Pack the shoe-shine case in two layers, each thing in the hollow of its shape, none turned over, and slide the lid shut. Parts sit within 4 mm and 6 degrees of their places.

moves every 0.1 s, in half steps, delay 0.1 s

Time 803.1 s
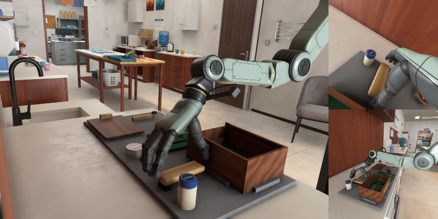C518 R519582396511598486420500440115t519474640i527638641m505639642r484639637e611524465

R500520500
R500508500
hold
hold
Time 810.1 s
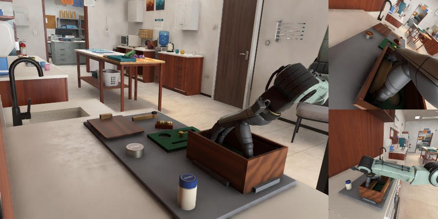C518 R551583409490599493446500584115t521486646i529633645m505632646r484627645e634533454

R502502502i497475506m500484503
R500494500
R500496500
R502498500t497523503m501484502
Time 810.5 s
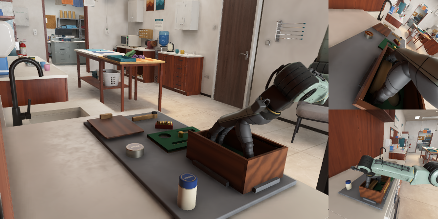C518 R551582409490599493446500584115t520486646i528633645m505632647r484627645e633533454

R502508500t497522503i499476506
R502516500t497521503m502485502
hold
hold
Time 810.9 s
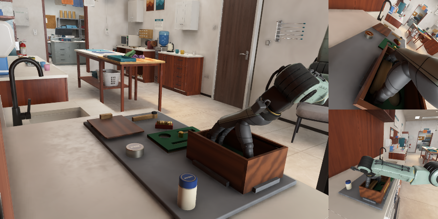C518 R551583409490599493446500584115t521486646i529632645m505632647r484627645e633532454

R502512502
hold
R504508502
R504500501
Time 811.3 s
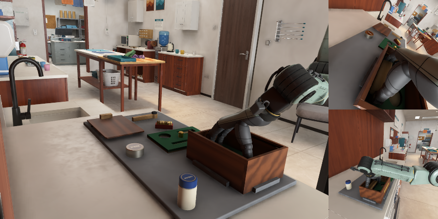C518 R551583409490599493446500584115t521485646i529632645m506631647r484627645e633532454

R502494500
R502494500
R502496500500498500500
R502506502
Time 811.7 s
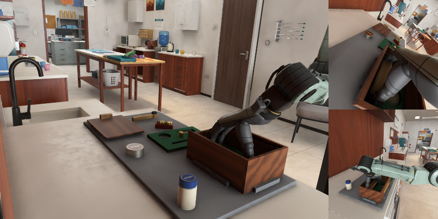C518 R551582409490599493446500584115t519486646i528632645m506632647r484627645e633533454

R500514500
R500512500
hold
hold
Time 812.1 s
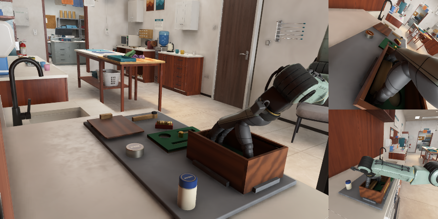C518 R551583409491599493445501584115t519485646i529632645m506632647r484627645e633532454

R504500502497500508500
R504492502492500513500
R504492502490500515500
R502494502492502515500
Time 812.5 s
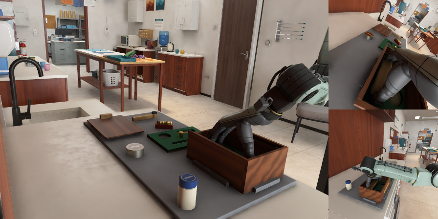C518 R551582409485598489446501584115t518485646i528632645m506632647r484627645e636534456

R500498500495502511500t500521503i497476505m501485502
hold
R498502500498500502500
R500504500t500523503i498476506m501485502
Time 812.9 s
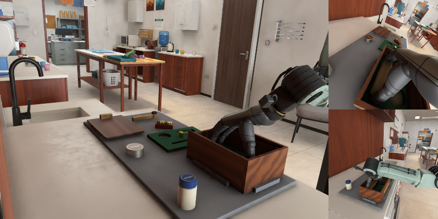C518 R551582409478597485446501584115t519485646i527631645m505631647r484627645e638537459

R500504500
R500504500
hold
hold
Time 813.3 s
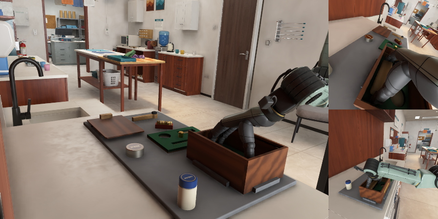C518 R551583409478596485446501584115t519486646i527632645m505632647r484627645e639537459

hold
R500500502t500511502i499488504m501492502
R499500504t499500500i500499500m500499500
Rt500499500i500500499m500500499r500501500
R498500502t500499499i500500499m500501499r500501499
Ri500501499m500501499r500502499
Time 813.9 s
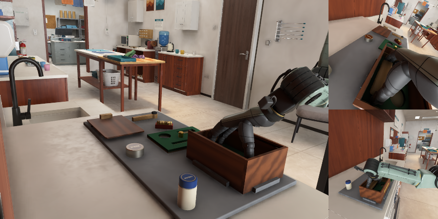C518 R551583410478596485446501584115t519484646i528633644m505633647r484627645e639537460

Rt500499499m500501499r500502499
Rt500498498i500503498m500502498r500503498
Rt500497498i500502499
Ri500501500
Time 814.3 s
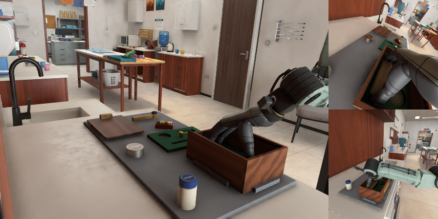C518 R550583410478596485446501584115t519483645i528635643m505634645r484629644e639537460

Rt500497499i500499501m500501500r500501500
Ri500498502
Ri500498501
hold
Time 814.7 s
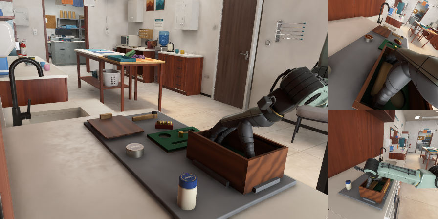C518 R550583410478596485446501584115t519482643i528635644m505636644r484631643e639537460

R500492500
R502482500
R502470500t500498500
R500462500r500501500
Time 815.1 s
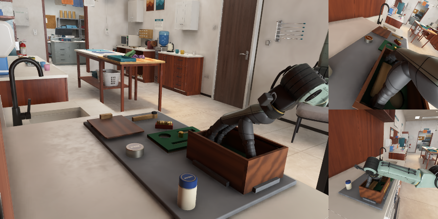C518 R551580410478596485446501584115t519481643i528634644m505636645r484631643e639537459

R498454500m500499500r500503498
R500450502t500499499r500503498
R500456502
R500468500
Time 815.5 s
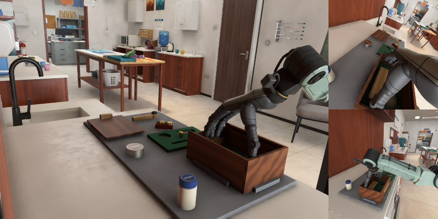C518 R551570410478596485446501584115t519479643i528634644m505635644r484634641e638536458

R500480500
hold
Rm500499500
hold
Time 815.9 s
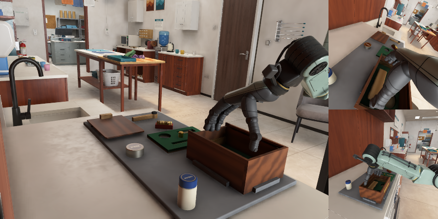C518 R551567410478596485446501584115t519479642i528634644m505635644r484634641e637535458

hold
Ri499500501m500497501
Rt500502502i497497502m500481501r500489503
Rt500505504i494494504m501438484r500448496
Rt501507504i494492503m502426457r501423470
Rt501508504i495494503m502445452r502431443
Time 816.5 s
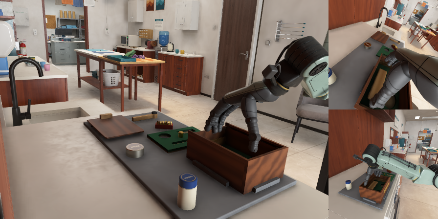C518 R551567410478596485446501584115t519480644i524631646m505608644r484616644e637535458

Rt500504502m502478462r502465449
Rr501491473
Rm500498492r501498492
Rt500502501i500499501r500501493
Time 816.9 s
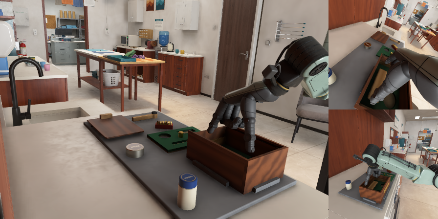C518 R551567410478596485446501584083t519487647i520624649m508553593r486548586e637535458

R498488500t500505501i500496501
R496470501500498500500t500508501i500493501
R481458508502488500500t500510501i500491501
R458456515502476498500t500511500i500490500
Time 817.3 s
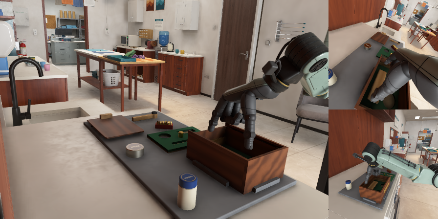C518 R550564410478596485446501584075t520492649i520620650m507552590r486549580e636535457

R441470521502470498500t500511500i500490500
R434492526502466498500t500510500i500490500
R432508526502462500500t500505500i500495500
R432514524502462500500t500504500i500495500
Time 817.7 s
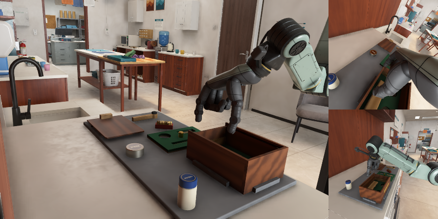C518 R539558414483597483429500570055t520505649i520607650m507552590r486549580e631534460

R434514524502464500500t500503500i500496500
R432514524502464500500t500504500
R432514524502462500500t500504500i500495500
R432516526502462502500t501514499i501485499m501500497r500500497
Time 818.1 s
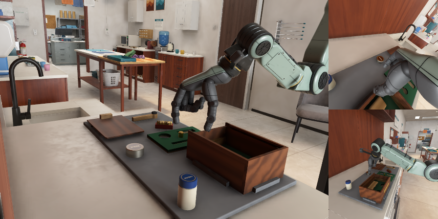C518 R524561419490598481412500548048t520510649i520601650m507552590r486549580e626534466

R432516526500464502500t499500500i500499500m501500500r501500500
R432514524500464502500t500497500i500505500m500500501
R432514524502462502500i499509500
R432516524502462502500
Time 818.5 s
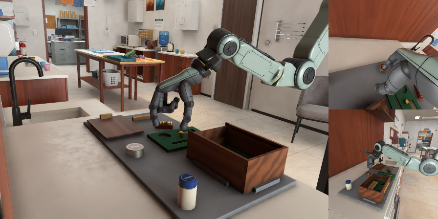C518 R509564424495598480402500521041t519514649i520597650m508552589r487549579e617530470

R432516524502464502500
R433516522502464502500
R441524521502468502500
R451536518502472502500
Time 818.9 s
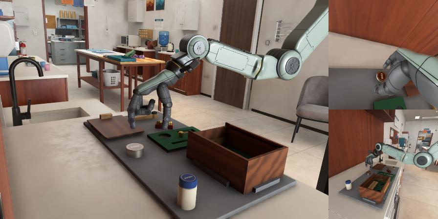C518 R495567429500598482400499492046t520511649i519600650m508552590r487549579e605523474

R462546513500478500500
R477544507500488502500
R492536503500496502500
R500522500
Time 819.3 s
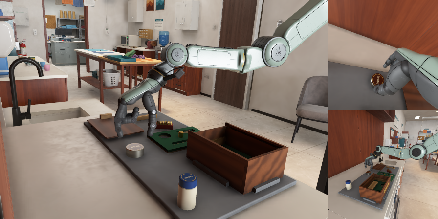C518 R486576432503599483403499476046t520511649i519600650m508552590r487549579e595514476

hold
hold
hold
R500518500
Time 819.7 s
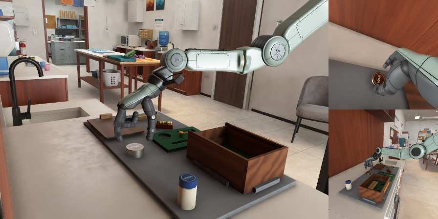C518 R486578432502599483403498475046t520511649i519600650m508552590r487549579e595513476

R500534500
R500534500
R500528500
R502516500
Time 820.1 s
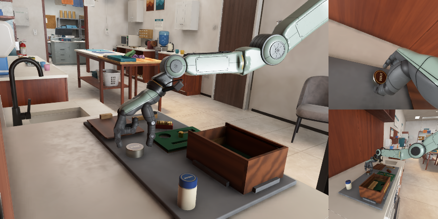C518 R486584432503599483403498475046t520511649i519600650m508552590r487549579e594512476

R502504500
hold
Rt500504500i500498500
Rt500507500i500494500
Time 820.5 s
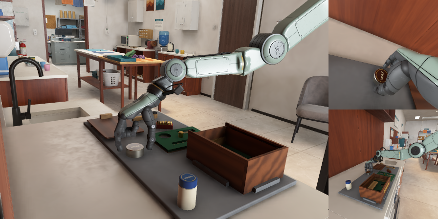C518 R486586432502599483403498475046t520511649i519600650m508552590r487549579e594512476

Rt500510500i500491500
Rt500511500i500489500
R500500500t500506500i500493500
Ri500497500m500500499
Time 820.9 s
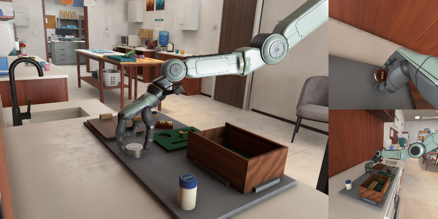C518 R486586432502599483403498475032t520521649i519592650m508552590r487549579e594512476

Rt500507499i501492499m500500496r499500497
Rt501511498i502488498
Rm500500496r500500496
Rt501513498i501486498m500500496r500500497
Ri501487498r500500497
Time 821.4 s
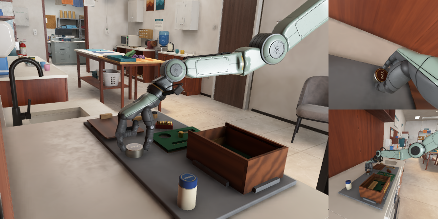C518 R486586432503599483403498475031t520521649i520591650m508552586r486549576e594512476

Rm501500496r500500497
Rm501500496r500501497
R500496500
R500480500m500500496r500501497
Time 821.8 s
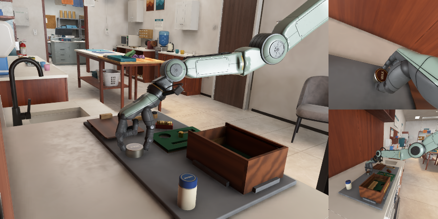C518 R486586432503599483403498475031t520521649i519590650m508552581r486549572e594512476

R502462500500498500500
R510440497500496500500m500501497r500501497
R519424496500492500500
R535424492500484500500
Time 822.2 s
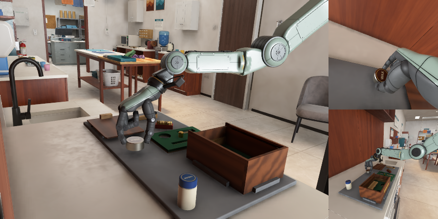C518 R487578432502599483403498474031t520521649i519590650m508552577r486550569e596515477

R554432487500476498500
R569448483500470498500
R577466480500466498500
R583484478500462498500
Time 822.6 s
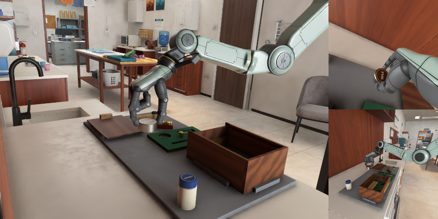C518 R498563430504599484409497459031t520521649i519590650m509553576r486551568e603522478

R586494477500460498500
R586498477498462498500
R585498479498462498500
R585500479500462498500
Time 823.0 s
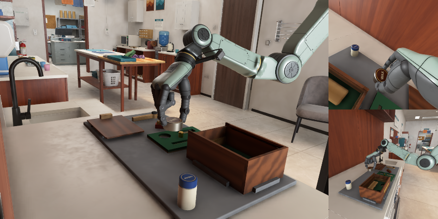C518 R516561425508599486424497436031t520521649i519590650m509553576r486551568e611529479

R585500479500462498500
R586498477501462496500
R586498477501462496500
R586500477500462498500
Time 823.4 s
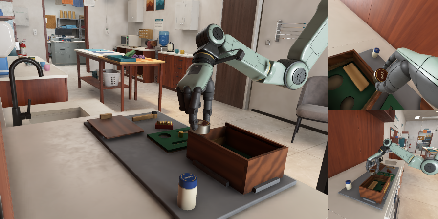C518 R535561421512599490444498417031t520521649i519590650m509553576r486551568e618533480

R585500479498462498500
R585498479498460498500
R585498479500460498500
R581512478500464498500
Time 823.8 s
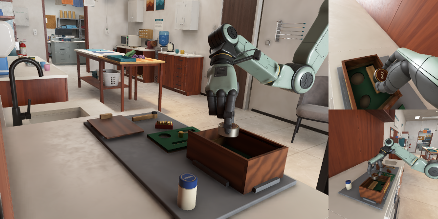C518 R554560416514599493470498405031t520521649i519590650m509553576r486551568e624537479

R573530479500468498500
R554542485501476496500
R525540493500488498500
R508530499
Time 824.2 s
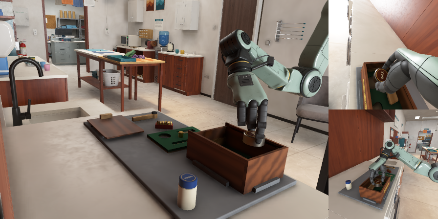C518 R569566413516599498493499400031t520521649i519590650m509553576r486551568e630539478

hold
hold
hold
hold
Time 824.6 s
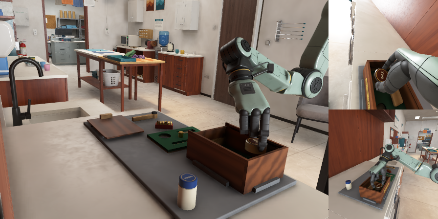C518 R570570412516599498495499400031t520521649i519590650m509553576r486551568e632540479

R498508498
R498518498
R500532500
R500544500
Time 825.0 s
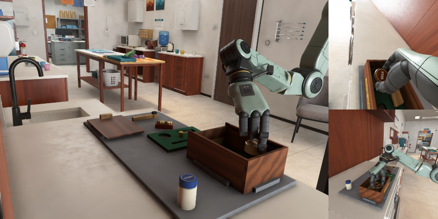C518 R570572412516599498495499400031t520521649i519590650m509553576r486551568e632540479

R500540500
R502528500
R500516502
R500510502
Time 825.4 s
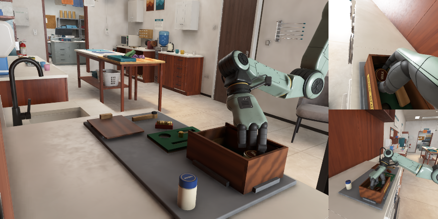C518 R570580412516599498495499400031t520521649i519590650m509553576r486551568e634541480

R500508500
R500508500
R500510500
R500512500
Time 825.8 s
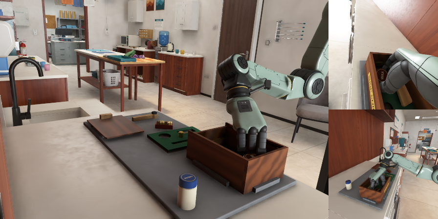C518 R570582412516599498495498400031t520521649i519590650m509553576r486551568e634541480

hold
R500502500
hold
hold
R500496500t500510499i501490499m500501500r500501499
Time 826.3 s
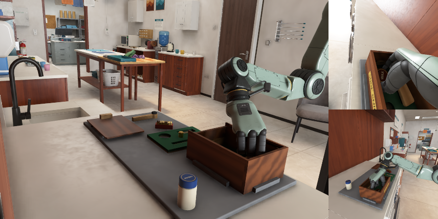C518 R570584412516599498495499400031t520521649i519590650m509553576r486551568e634541480

Rt500503500i500497500m500501500r500500499
Rt500499500i500501500m500499500r500499500
Rm500499500r500499501
Rt500499500i500501500r500500501
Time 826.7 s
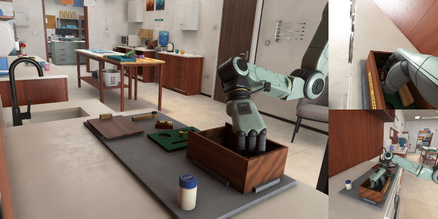C518 R570583412516599498495498400033t520520649i519591650m509554576r486551567e634541480

hold
Rt500497500i500503500
Rt500496500m500500503r500499502
Rt500497500i500503500m500500507r500498506
Rm499499510r500499506
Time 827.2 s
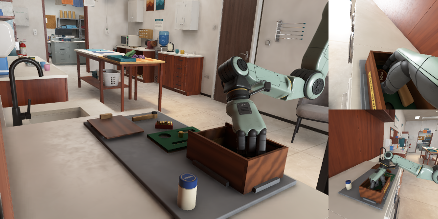C518 R570583412516599498495498400037t519518649i519594650m509553576r486551569e634541480

Rm499499508r500499507
Rm500500506r500499506
Rm500501504
hold
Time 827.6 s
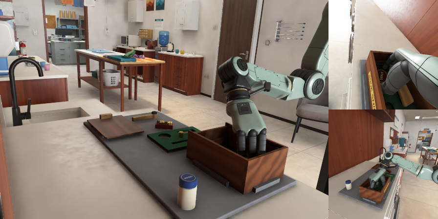C518 R570583412516599498495498400038t520516649i519595650m508552587r486549577e634541480

hold
R500482500
R500464500
R500450500
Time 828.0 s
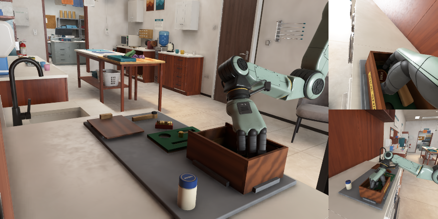C518 R570582412516599498495498400039t520516649i519595650m508553589r486548579e634541480

R498440500
R489424491500500502500
R475416479501498506500t500502500i500498500
R451442459502498512500t500503500i501497500
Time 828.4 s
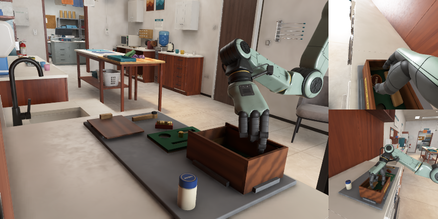C518 R569568411515599497495498400039t520516649i519596650m508553589r486548579e631540478

R431474443502498516500t500507500i501493500m500500498r500501498
R422496433502498518500t500500499i500499500m500500501r500500501
R420506431501498520500t500499500i500501500m500500501r500500501
R420510431499498522500t500498500
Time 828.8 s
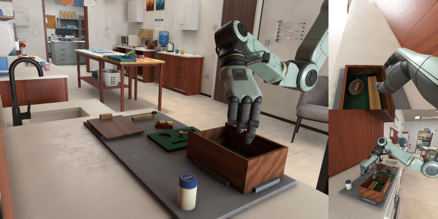C518 R555560400504600499496499400032t520521649i520591650m508553588r486549578e620532470

R420508433499498524500
R420508433499498524500
R420510433499500524500
R425512438499500522500
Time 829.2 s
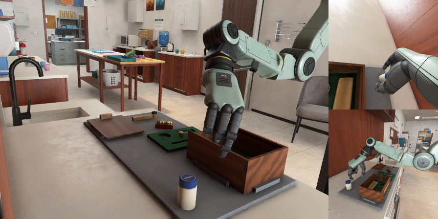C518 R537562385489599500499500400035t520518649i520593650m508553590r486548580e610521460

R436514445499498520500
R454522464500498514500
R478530481499500508500
R493524493
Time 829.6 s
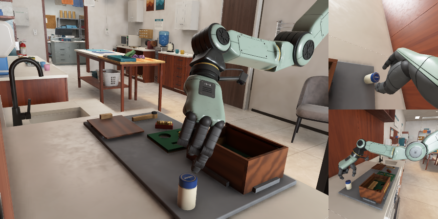C518 R522565374476597501499501400035t520518649i520593650m508553590r486548580e602509451

R498512500499500504500
hold
R502502500
hold
